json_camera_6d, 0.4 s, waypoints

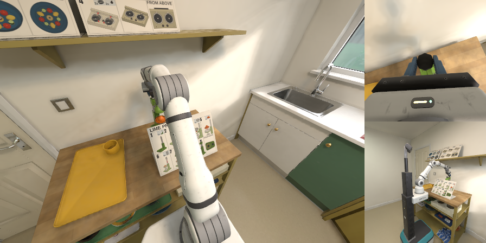R -209 -195 887, -13 27 95, 98 -14 17, 41. Base. Camera 726, 0 -78 -63
{"arm": {"position": [-0.209, -0.195, 0.887], "rotation": [-0.182, -0.952, 0.247, 0.975, -0.142, 0.170], "gripper": 0.041}, "base": [0.000, 0.000, 0.000]}

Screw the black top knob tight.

{"arm": {"position": [-0.209, -0.192, 0.888], "rotation": [0.396, -0.896, 0.200, 0.879, 0.307, -0.364], "gripper": 0.037}, "base": [0.000, 0.000, 0.000]}
